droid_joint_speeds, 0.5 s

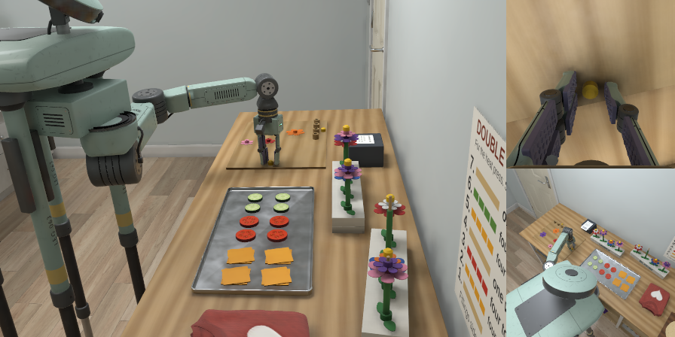R joints -114 94 88 83 86 92 122, 403 556 831, 0 0 -100, 100 -3 0, 31. Torso joints 616. Base. Camera 971 -901 1479, -37 84 -40, 93 37 -7

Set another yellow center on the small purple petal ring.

[0.00, 0.00, 0.00, 0.00, 0.00, 0.00, 0.00, 0.93, 0.000, 0.000, 0.000, 0.000]
